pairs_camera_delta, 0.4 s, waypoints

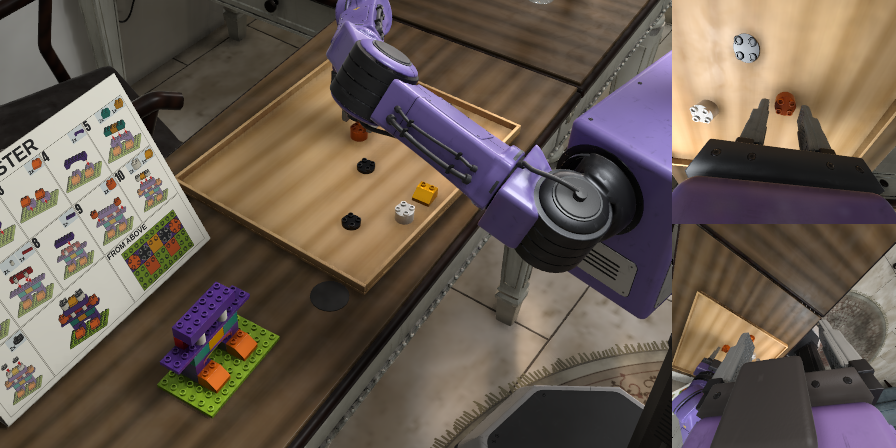R 304 -549 1628, 0 71 71, 98 -15 15, 94. L 43 -187 1625, -1 71 71, -80 -43 42, 41. Camera 1069, 0 -70 -71

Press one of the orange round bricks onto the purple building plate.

R: position x=+0 y=+0 z=+0 rotation rx=-0.1 ry=+0.1 rz=+0.0 | L: position x=-2 y=+16 z=+16
